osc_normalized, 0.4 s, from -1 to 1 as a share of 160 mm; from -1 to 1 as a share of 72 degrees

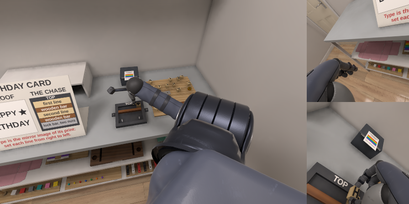R 448 -481 68, 1 0 -100, 64 -77 0, 10, tips 15 30 124, 15 66 125, 6 45 63, -10 43 56, -22 42 51. L 611 228 99, 0 0 -100, -100 0 0, 96, tips 15 12 123, 21 -106 124, 4 -106 125, -13 -107 122, -28 -104 102. Base. Head -60 48. Camera 89 -68 654, 33 -58 -75, -87 -50 0

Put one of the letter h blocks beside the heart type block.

[-0.004, 0.010, -0.023, 0.000, 0.000, 0.000, 1.00, 0.000, 0.000, 0.000, 0.000, 0.000, 0.000, 0.000, 0.000, 0.000, 0.000, 0.000, 0.000, 0.000, 0.000, 0.000, 0.000, 0.000, 0.000, 0.000, 0.000, 0.000, -1.00, 0.000, 0.000, 0.000, 0.000, 0.000, 0.000, 0.000, 0.000, 0.000, 0.000, 0.000, 0.000, 0.000, 0.000, 0.000, 0.000, 0.000, 0.000, 0.000, 0.000]
